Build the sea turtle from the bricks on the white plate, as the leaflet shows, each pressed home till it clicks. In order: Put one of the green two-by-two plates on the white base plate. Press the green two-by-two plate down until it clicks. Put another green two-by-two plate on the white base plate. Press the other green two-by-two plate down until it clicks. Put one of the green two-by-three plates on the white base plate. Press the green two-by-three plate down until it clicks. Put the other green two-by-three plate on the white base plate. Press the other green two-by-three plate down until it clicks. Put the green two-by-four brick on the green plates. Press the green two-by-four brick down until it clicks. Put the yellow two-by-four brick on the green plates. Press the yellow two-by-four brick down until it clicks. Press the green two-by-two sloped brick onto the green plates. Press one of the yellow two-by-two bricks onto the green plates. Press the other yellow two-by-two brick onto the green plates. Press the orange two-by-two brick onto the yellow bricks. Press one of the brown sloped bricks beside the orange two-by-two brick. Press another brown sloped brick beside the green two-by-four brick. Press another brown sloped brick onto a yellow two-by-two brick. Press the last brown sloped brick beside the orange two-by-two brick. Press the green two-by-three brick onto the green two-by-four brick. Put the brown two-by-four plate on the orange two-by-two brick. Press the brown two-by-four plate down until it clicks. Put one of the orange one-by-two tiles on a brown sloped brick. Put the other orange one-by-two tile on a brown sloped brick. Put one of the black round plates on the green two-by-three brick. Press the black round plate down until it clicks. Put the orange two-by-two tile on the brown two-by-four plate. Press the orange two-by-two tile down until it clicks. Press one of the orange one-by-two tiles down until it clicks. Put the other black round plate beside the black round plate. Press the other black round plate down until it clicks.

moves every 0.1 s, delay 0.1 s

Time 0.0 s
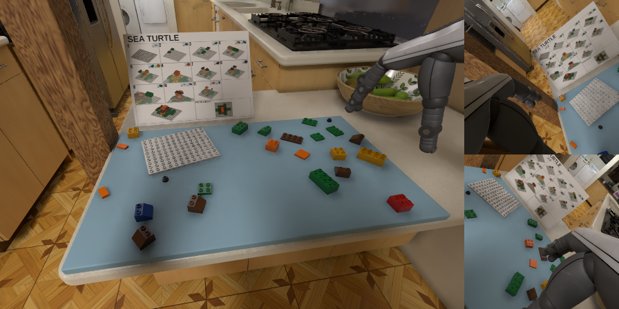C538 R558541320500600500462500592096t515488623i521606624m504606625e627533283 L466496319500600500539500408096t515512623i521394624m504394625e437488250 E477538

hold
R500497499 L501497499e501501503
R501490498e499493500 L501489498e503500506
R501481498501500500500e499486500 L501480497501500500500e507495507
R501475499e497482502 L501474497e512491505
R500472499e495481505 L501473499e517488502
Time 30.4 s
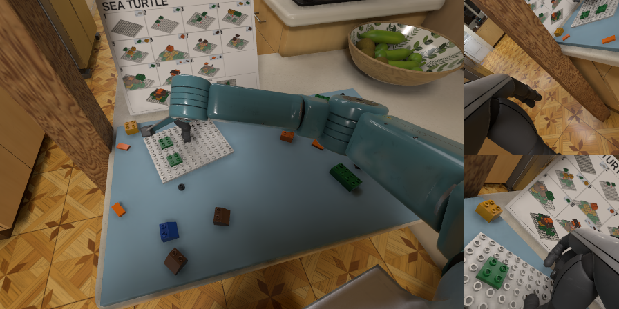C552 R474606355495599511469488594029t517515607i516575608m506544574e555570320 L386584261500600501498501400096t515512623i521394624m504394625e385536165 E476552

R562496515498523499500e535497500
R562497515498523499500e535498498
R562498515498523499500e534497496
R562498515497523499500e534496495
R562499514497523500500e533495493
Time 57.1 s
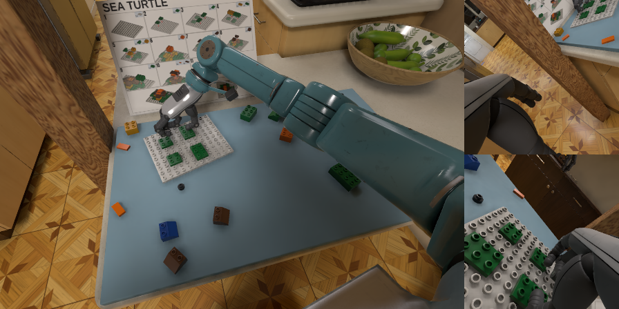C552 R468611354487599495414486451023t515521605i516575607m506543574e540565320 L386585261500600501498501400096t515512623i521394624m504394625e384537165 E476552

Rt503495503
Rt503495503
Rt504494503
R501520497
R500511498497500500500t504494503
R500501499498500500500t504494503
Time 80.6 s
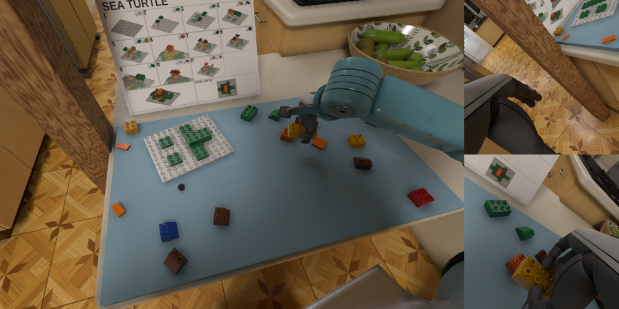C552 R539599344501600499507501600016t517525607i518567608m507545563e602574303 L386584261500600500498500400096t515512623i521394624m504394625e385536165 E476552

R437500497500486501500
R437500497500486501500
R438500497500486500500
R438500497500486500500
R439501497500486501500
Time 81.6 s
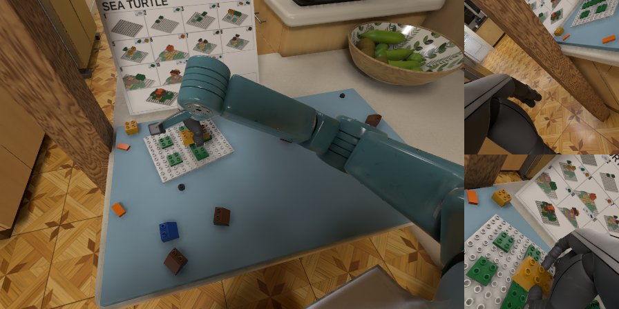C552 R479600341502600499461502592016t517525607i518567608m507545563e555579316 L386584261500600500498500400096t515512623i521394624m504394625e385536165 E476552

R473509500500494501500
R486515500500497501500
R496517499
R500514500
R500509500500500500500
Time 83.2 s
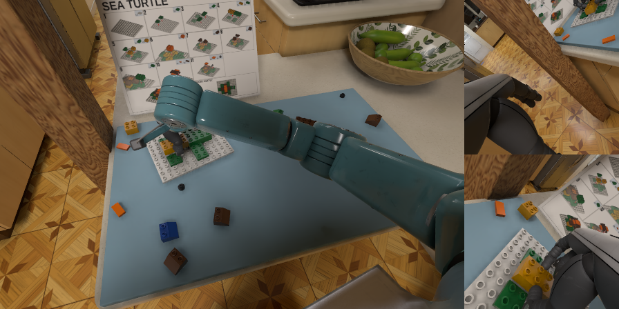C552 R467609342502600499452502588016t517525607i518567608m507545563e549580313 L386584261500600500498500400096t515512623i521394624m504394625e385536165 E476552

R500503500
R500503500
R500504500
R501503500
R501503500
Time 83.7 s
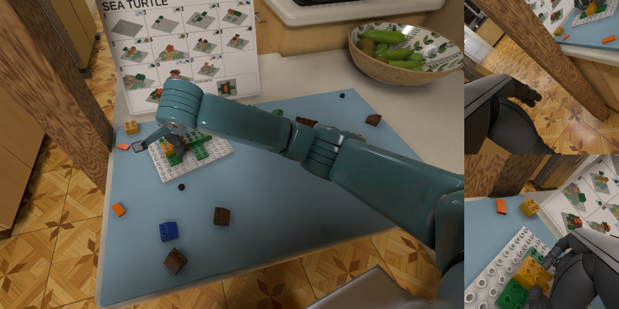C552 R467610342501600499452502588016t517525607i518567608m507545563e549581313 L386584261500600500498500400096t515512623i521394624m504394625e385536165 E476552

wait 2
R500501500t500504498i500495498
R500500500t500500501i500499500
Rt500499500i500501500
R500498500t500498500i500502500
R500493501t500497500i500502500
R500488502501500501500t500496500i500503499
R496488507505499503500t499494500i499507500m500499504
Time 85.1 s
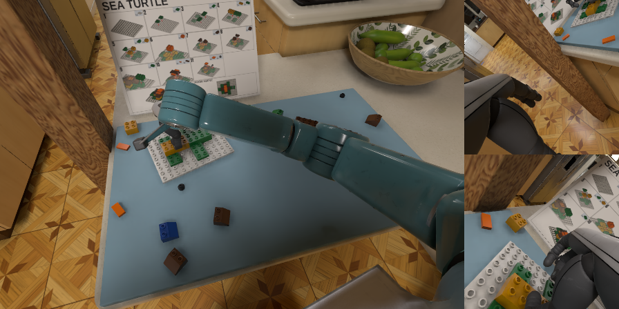C552 R464606347494599512451487586026t516518606i517575608m507543572e550581313 L386584261500600500498500400096t515512623i521394624m504394625e385536165 E476552

R501507500
R502511499t501500500e504502499
R502514499t501500500
R502517500501500499500
R503520500t501499501
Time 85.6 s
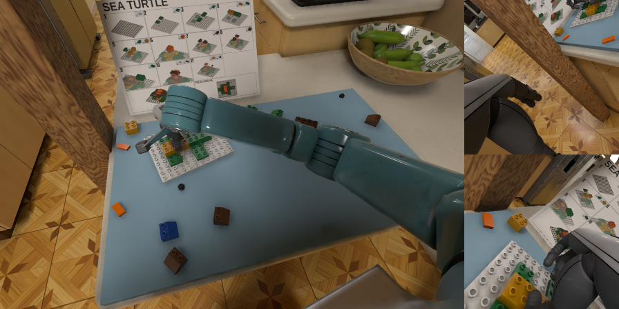C552 R464608348492599512451485586025t517520605i517575608m507544574e551582314 L386584261500600501498501400096t515512623i521394624m504394625e385537165 E476552

R503522499
R503522499
Rt500496503
Rt499495503
Rt499494503
Rt499493504
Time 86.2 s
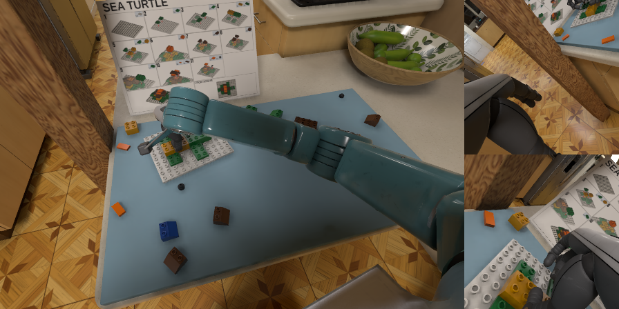C552 R464608347492599512450486586023t517522605i517575608m507544574e551582314 L386585261500600501498501400096t515512623i521394624m504394625e384537165 E476552

Rt499492504
R502520501t499491504
R500510502
R500500503501501499500t499491503
R505493504501504500500t498491503
R513489505501507500500
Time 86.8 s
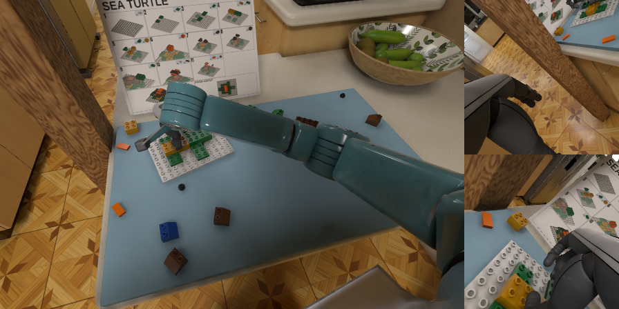C552 R465607348494599511451487586029t516516608i517575608m507544574e551581313 L386584261500600500498500400096t515512623i521394624m504394625e385536164 E476552

R529489510500514500500t499499500
R543493515498520499500t501505498e520497503
R552496518497525499500t501506497e523497503
R555497520497527499500
R556499520496527499500
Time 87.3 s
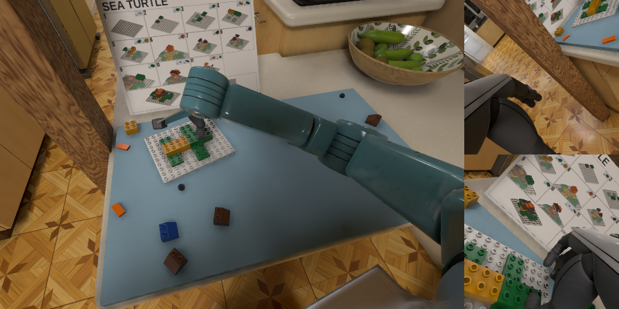C552 R487603356498600509487491599027t516517607i517575608m507544574e560580315 L386584261500600501498501400096t515512623i521394624m504394625e385536165 E476552

R556499520496527499500
R555501520497527500500
R554501520497526500500e521497500
R550503518497523500500e519496500
R543503516497521500500e516497499
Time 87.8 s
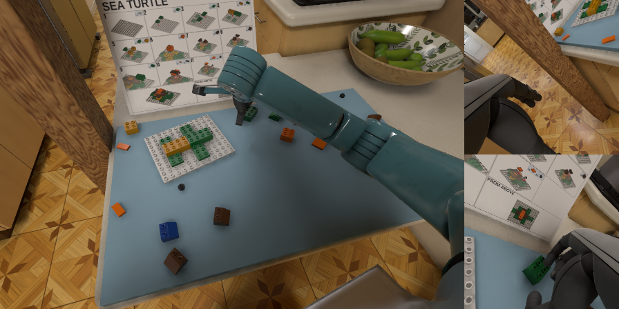C552 R514602365501600503530497595027t516518606i517575608m507544574e569580314 L386584261500600500498500400096t515512623i521394624m504394625e385536165 E476552

R535504513498517500500
R528504510499514500500
R520505507499510500500
R513505504499506500500
R506503502
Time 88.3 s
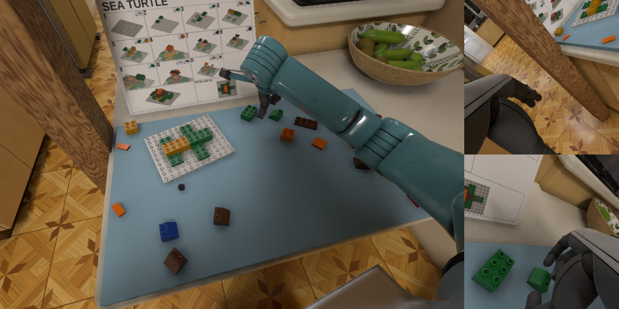C552 R529605370500600500554500584027t516518606i517575608m507544574e575579313 L386584261500600500498500400096t515512623i521394624m504394625e385536165 E476552

R502501501500501500500
hold
hold
R506502503
R512504505
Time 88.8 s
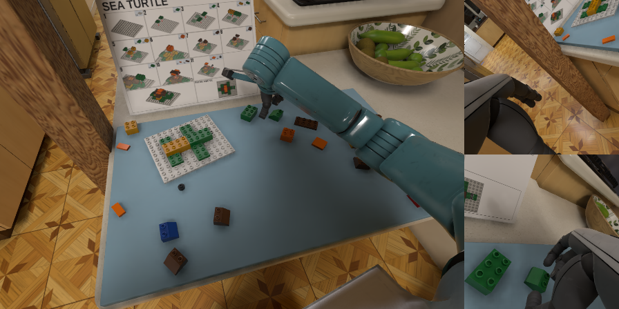C552 R531605371500600500555500584027t516518606i517575608m507544574e576580313 L386584261500600500498500400096t515512623i521394624m504394625e385536165 E476552

R515510507
R513515506
R509515504
R503512501
R500508500
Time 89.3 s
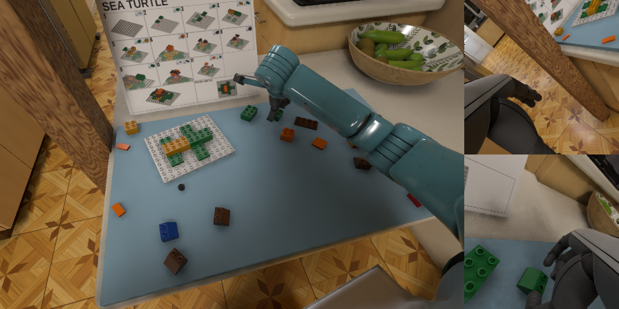C552 R537611373500600500555500584027t516518606i517575608m507544574e581581311 L386584261500600500498500400096t515512623i521394624m504394625e385536165 E476552

hold
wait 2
Rt501505500i500495500
hold
Ri500495500
Rt500502500i500495500
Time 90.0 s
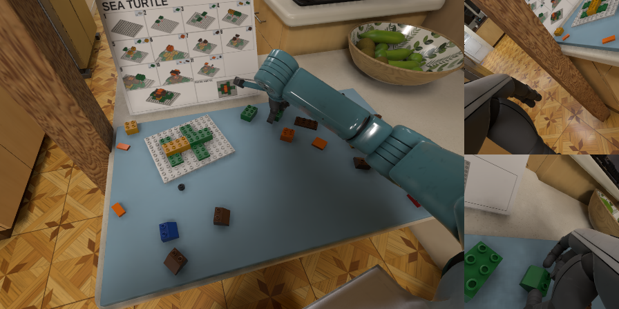C552 R537612373500600500555500584022t517521606i517572608m507544574e581581310 L386584261500600500498500400096t515512623i521394624m504394625e385536165 E476552

Ri501495500
Rt500499500i501495500
Ri500499500
Rt500503499i500497498m500500499
Rt501507498i501495497m500500497
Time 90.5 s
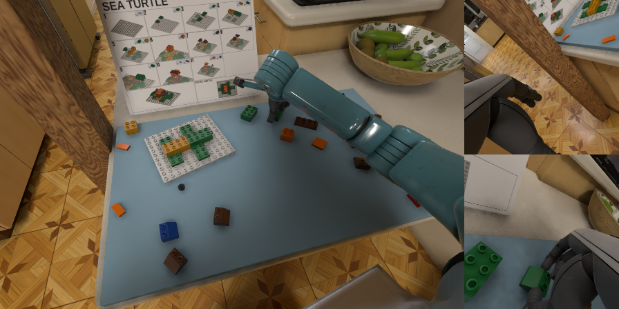C552 R537612373500600500555500584018t517522606i517567608m507544574e581581310 L386584261500600500498500400096t515512623i521394624m504394625e385536165 E476552

Rt500509498i501493497
R500498500t500507498m500500497
R500494500t500509498i501491497m500500497
R500490500t501509497m500500497
R500486500i502490496m500500497
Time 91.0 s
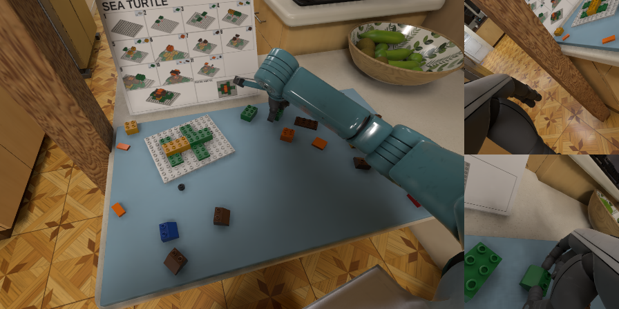C552 R537611373500600500555500584016t517525607i517567608m507544570e581581311 L386584261500600500498500400096t515512623i521394624m504394625e385536165 E476552

R500485500m500500497
R500488500
R500492500t500508496m500500497
hold
Rm500500497
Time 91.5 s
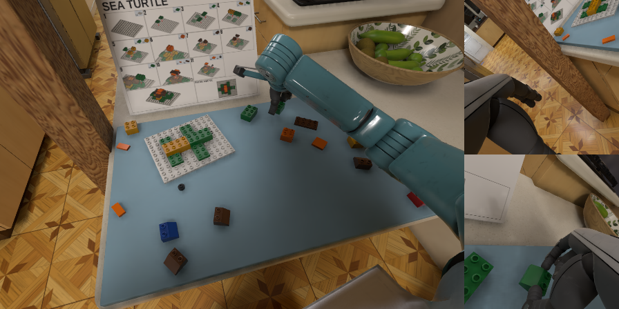C552 R537605373500600500555500584016t518525607i518567608m507544566e580579312 L386584261500600500498500400096t515512623i521394624m504394625e385536165 E476552

hold
hold
R492495496500496500500
R481491491500492500500e496497503
R466489484500486500500e490498505
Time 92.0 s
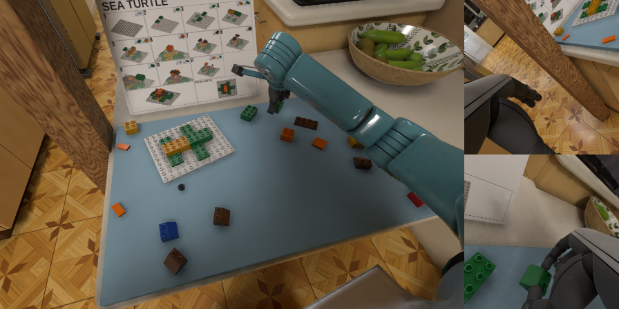C552 R534603372500600500552500586015t518525607i518567608m507544563e580579312 L386584261500600500498500400096t515512623i521394624m504394625e385536165 E476552

R455491478500482500500e483500504
R447493474499479500500e477502504
R444495473499478500500e474502504
R444497473499477501500
R444497473499477501500
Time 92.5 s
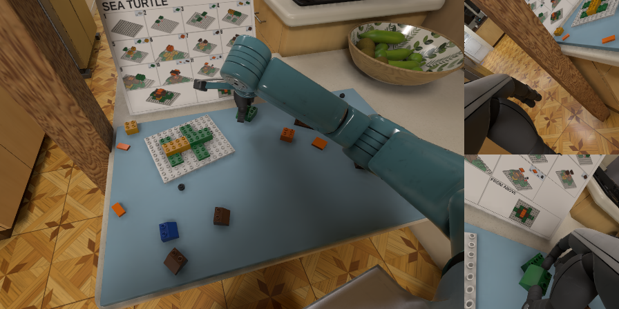C552 R509600360501600499519501598015t518525607i518567608m507544563e570579315 L386584261500600500498500400096t515512623i521394624m504394625e385536165 E476552

R444498472499477500500
R443499472499477500500
R445500474499478500500
R447501475499479500500e469495499
R451502476499480500500
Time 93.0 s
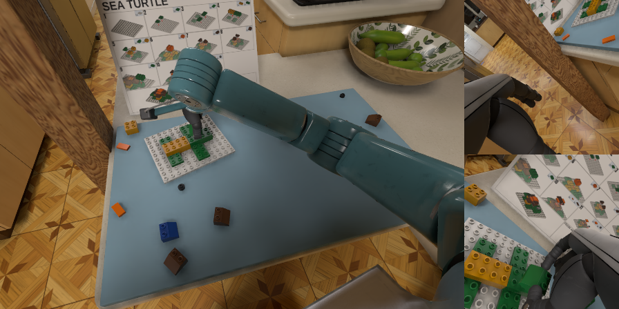C552 R479599346502600498477502597015t518525607i518567608m507544563e553579315 L386584261500600500498500400096t515512623i521394624m504394625e385536165 E476552

R456502478499482500500e476491500
R462504482499484501500e481489502
R469506485499487501500e485492500
R481512490500492500500
R491517495500496500500
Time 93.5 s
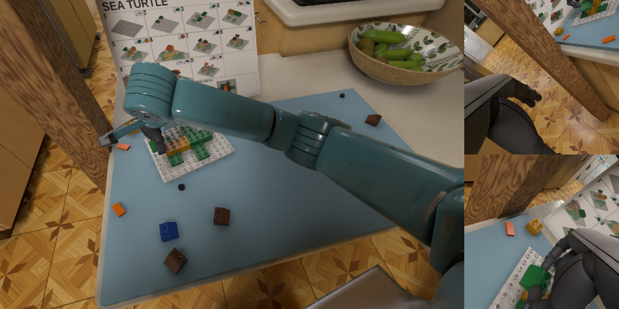C552 R459601336503600497451504587015t518525607i518567608m507544563e540575315 L386585261500600500498500400096t515512623i521394624m504394625e385537165 E476552

R498517499
R500512500
R501507501
R500503501
hold
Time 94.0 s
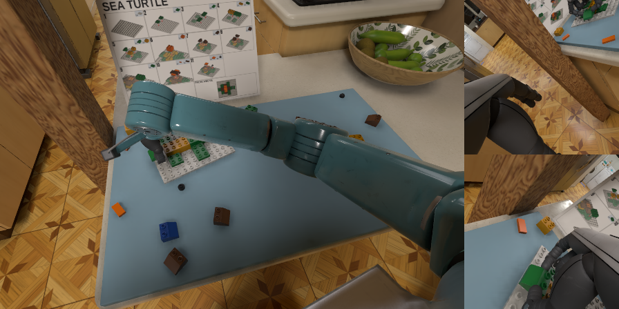C552 R458608335503600497449504586015t518525607i518567608m507544563e540578313 L386585261500600500498500400096t515512623i521394624m504394625e385536165 E476552

hold
hold
R501500501500500501500
R502501501
R502501501499501501500
R501502501499501501500
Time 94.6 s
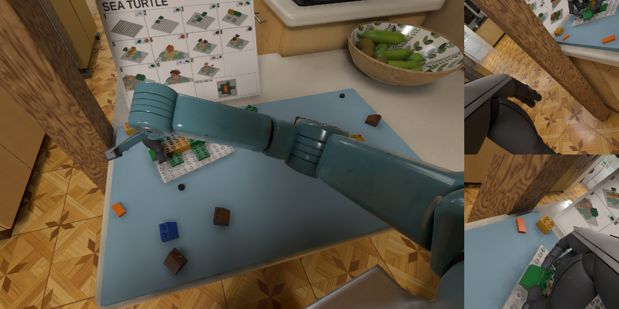C552 R458608336502600497449504586015t518525607i518567608m507544563e541578313 L386585261500600500498500400096t515512623i521394624m504394625e385536165 E476552

R501502501
R501502501
R501502500
R500503500
R500504500
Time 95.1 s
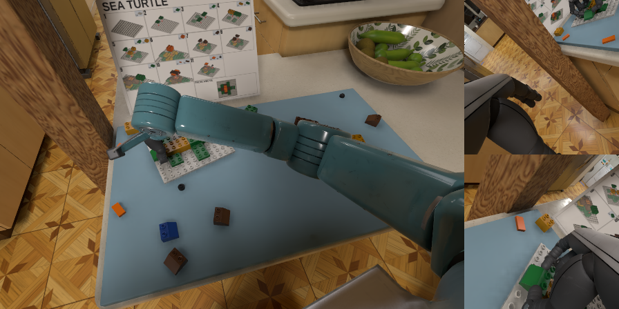C552 R458609336501600496450504586015t518525607i518567608m507544563e542579313 L386585261500600500498500400096t515512623i521394624m504394625e385536165 E476552

R500504500
R501503500
R501503500
hold
hold
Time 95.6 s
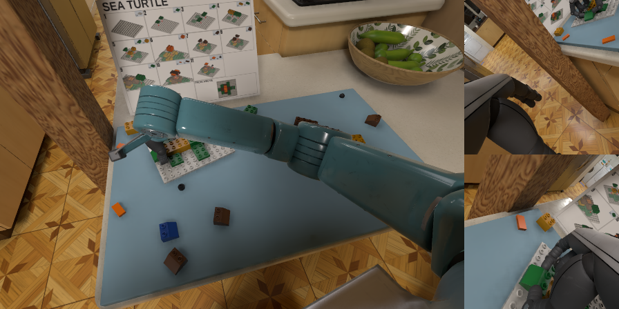C552 R458610336501600496449503586015t518525607i518567608m507544563e542579313 L386585261500600500498500400096t515512623i521394624m504394625e385536165 E476552

R501505499t499513495i502486494m500501500
R501507499t500517492i503482491
R502510499
R503513499499500498500
R503514499
R503515498
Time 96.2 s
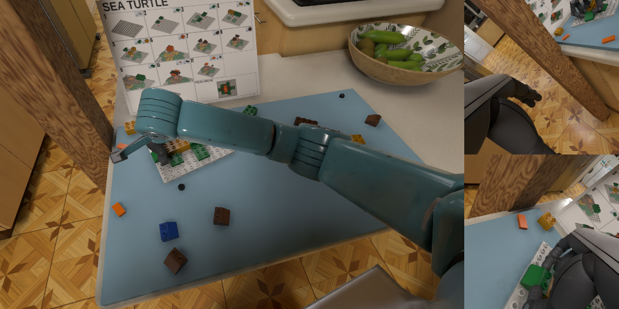C552 R458611336501600497449503586016t517525606i517567608m507545563e542580313 L386585261500600500498500400096t515512623i521394624m504394625e385537165 E476552

R503515498499500498500
Rt501517494
hold
R503512499
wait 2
Lm500501500
Li498500500m500515500
Li496500500m500547485
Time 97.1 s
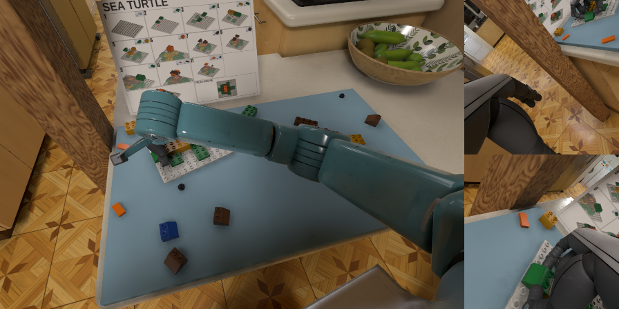C552 R458612336501600497449503586016t517525606i517568607m507545563e542580313 L386585261500600501498501400096t515512623i521394624m504394625e385537165 E476552

Li495500500m501555465
Lm502543453
Li498500500m502519463
hold
hold
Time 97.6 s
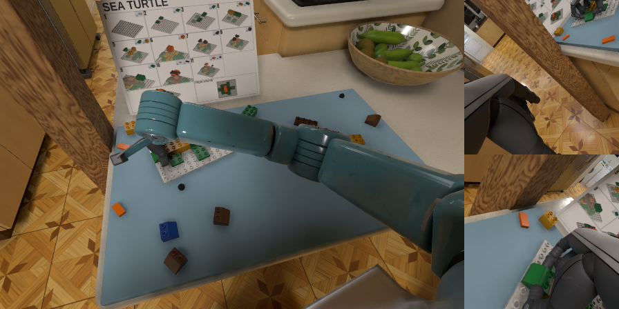C552 R458612336501600497449503586016t517525606i517568607m507545563e542580313 L386585261500600501498501400072t515512623i516396624m506455581e385537165 E476552

hold
R502506499t501509497i502490496 L508498503499499500500t500495501i499505501
R500501500499500499500t500500499i500499500 L518496508499498500500t500489501i499511501
R500500500500500500500t500499500i500501500 L528497522500496500500t500488501i500512501
R500498500t499498500i499502500 L534499536500494500500t500489499i500513495
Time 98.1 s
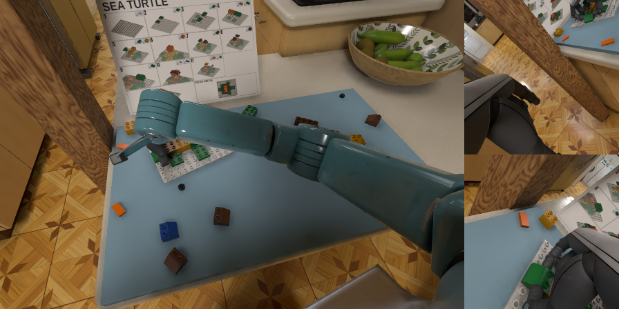C552 R458612336502600496449504586016t518525606i518568607m507545563e542580312 L391583263500600500501500400060t515505624i515403625m506457574e382537169 E476552

R501490500t499497500i499502500 L536502546500493500500t500489494i500513488
R504480500t500496501i500503500 L535504550500493500500t500488486i501513483
R517471500500499500500t499495500i499506500m500499504e512489511 L534505552500494500500t500489484i501510487
R532467501500497500500m500498507e527489514 L533506553501494500500t501491488i501503494e495506574
R546470502500496500500t499498500m500498508e540492512 L532507554501493500500t500495494i500502499
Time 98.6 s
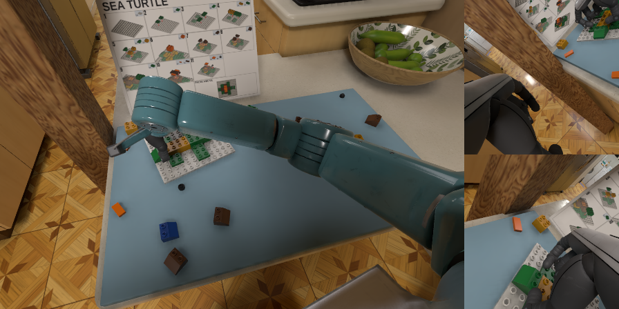C552 R462604335502600497449503586023t517521606i517572608m507545564e544577315 L407585285500600499511499401033t516487613i516422609m506457574e375541197 E476552

R553475501500495500500i500501500m500500506 L531507553501493500500t500498498i500501499
R557481501500495500500m500501504 L531509553500494500500t500499499i500501500
R559484502500494500500m500501503 L530511554500494500500
R560487502500494500500 L529512554500494500500
R560488501500495500500 L528513554501494500500
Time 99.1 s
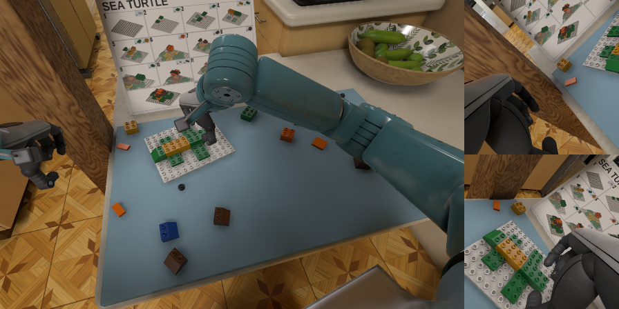C552 R489591336501600498441502581026t516519606i516576608m507544573e569574318 L424589314500600499523499403027t516482607i516424608m506457574e381544234 E476552

R560490501500495499500 L526514554501495500500e536505550
R560492501500494499500 L524516553500495500500
R560493501500494500500e568472471 L520517550501495500500
R560494501500495500500e568462464 L516519544501496500500
R559495502500495500500 L510519535501497500500
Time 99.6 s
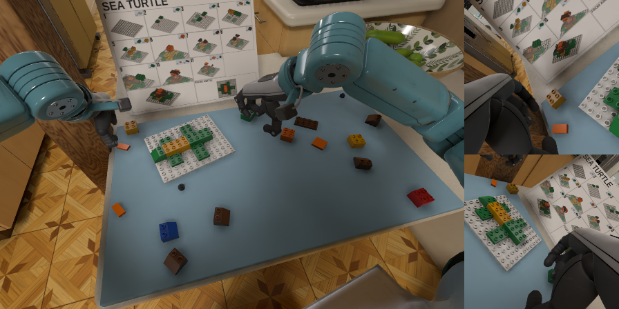C552 R520586337501600500433501574026t516519606i516576608m507544574e603565308 L437596342500600499533499406027t516482606i516424608m506457574e401547260 E476552

R556496501500495500500 L506518528
R550496501500495500500 L502516520501499500500
R544497501500496500500 L499514513
R538499502500497501500 L498509507
R533500502500498501500
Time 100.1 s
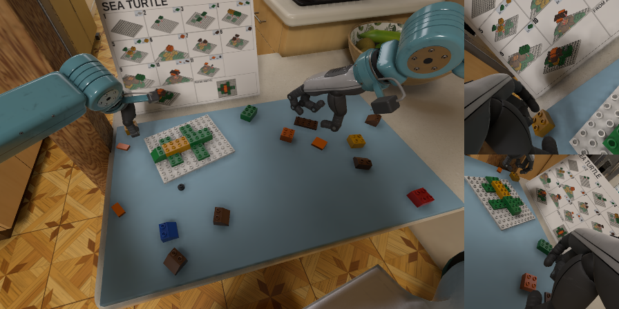C552 R550584337501600500426501568026t516519606i516576608m507544574e628522281 L441605356500600499536499407027t516482606i516424608m506457574e414552268 E476552

R525501502500498501500
R517503501 L499500500
R508503500
R503502500500500499500
hold
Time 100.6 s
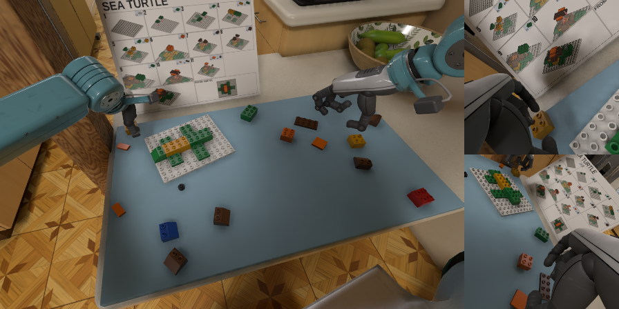C552 R559585338499600500425500566026t516519606i516576608m507544574e628516275 L440605356500600500536500407027t516482606i516424608m506457574e414552268 E476552

hold
L495502504
L489504508
L486509511500499500500
L486513510
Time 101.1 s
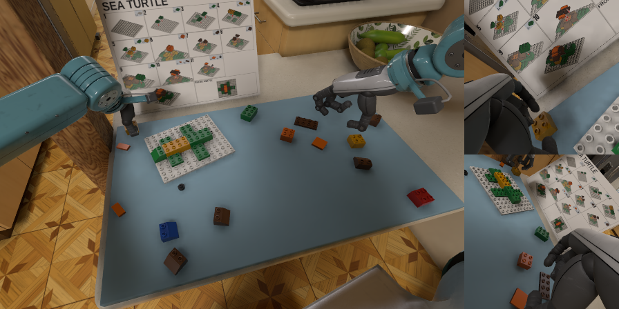C552 R560585338500600500425500566026t516519606i516576608m507544574e628516275 L438606358500600500536500407027t516482606i516424608m506457574e415552269 E476552

L491514506
L497512502
L500508500
hold
hold
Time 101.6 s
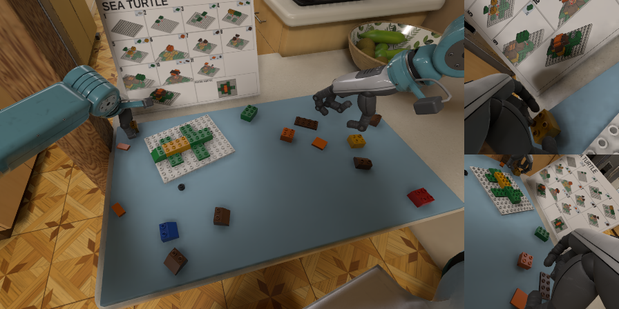C552 R560585338500600500425500566026t516519606i516576608m507544574e628516275 L434612360500600500537500407027t516482606i516424608m506457574e417555269 E476552

hold
Lt501495500i501505500
hold
Lt500496500i500505500
Lt500498500i500505500
Li500505500
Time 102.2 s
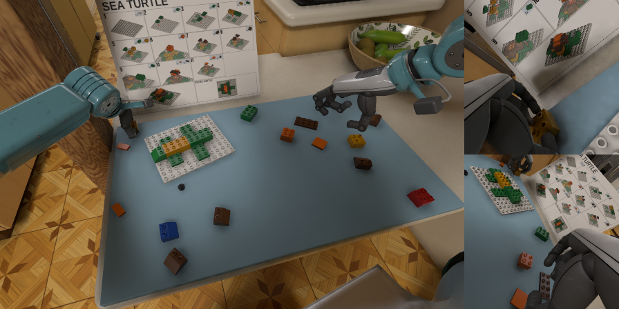C552 R560585338500600500425500566026t516519606i516576608m507544574e628516275 L434612360500600500537500407020t517478606i517429608m506457574e417555269 E476552

Lt500501500i501505500
Lt500502500i500501500
Lt500498499i500503498m500500499
Lt501493498i501505497m500500497
Lt500491497i501508496
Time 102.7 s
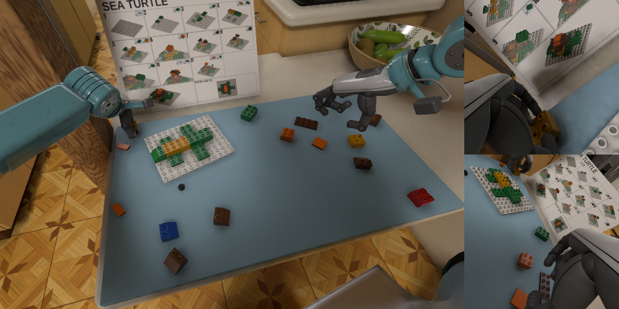C552 R560585338500600500425500566026t516519606i516576608m507544574e628516275 L434612360500600500537500407017t517477606i517434607m506457574e417555269 E476552

L500498500t500493498i501507497m500500497
L500494501t500492498i501509497m500500497
L500490501m500500497
L500486500t500492497m500500497
L500486500m500500497
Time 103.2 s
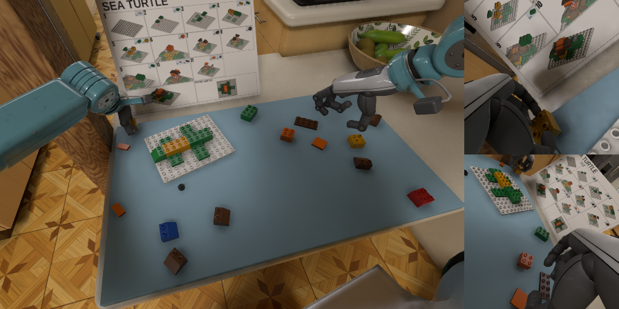C552 R560585338500600500425500566026t516519606i516576608m507544574e628516275 L434609360500600500537500407016t517475607i517433608m506457569e417554269 E476552

L500487500
L500492500i502510496m500500497e498492500
hold
hold
L500500500m500499498
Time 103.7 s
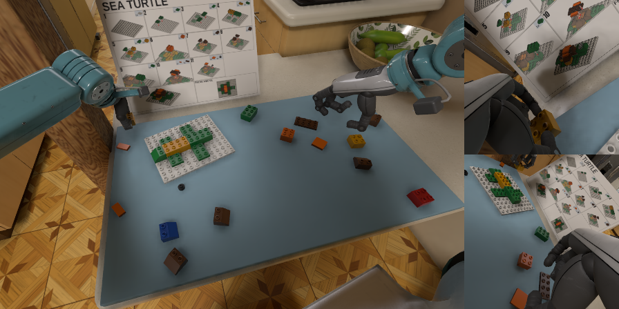C552 R560585338500600500425500566026t516519606i516576608m507544574e628516275 L434605360500600500537500407015t517475607i518433608m506457565e416551269 E476552

hold
L503498498500503500500
L508494496500507500500
L514492492500513500500
L521493487499520500500
L526495484499526499500
